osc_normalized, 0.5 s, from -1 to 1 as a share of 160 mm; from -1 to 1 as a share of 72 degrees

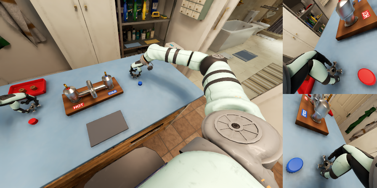R 593 -286 22, 0 1 -100, 67 75 0, 23, tips 13 14 104, 13 64 105, 5 37 62. L 594 280 21, -1 0 -100, -75 67 1, 23, tips 13 -14 105, 13 -64 105, 5 -37 62. Base. Camera 148 -41 467, 49 -36 -79, -49 -87 8

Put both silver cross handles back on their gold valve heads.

[-0.002, -0.001, -0.031, 0.000, 0.000, 0.000, 0.49, 0.001, 0.012, 0.000, 0.001, -0.004, 0.000, 0.000, -0.003, 0.002, 0.000, 0.001, -0.028, 0.000, 0.000, 0.000, 0.49, 0.001, -0.012, 0.000, 0.002, 0.003, 0.000, -0.005, 0.000, 0.003, 0.000, 0.000, 0.000]
